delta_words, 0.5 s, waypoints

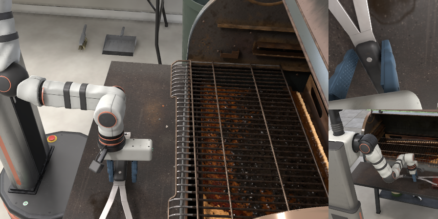R -107 769 549, 0 99 -17, -100 0 0, 49. Camera 805, 3 69 73, 100 -4 0

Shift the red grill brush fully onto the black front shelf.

R up 9 tipaway 0 close 27
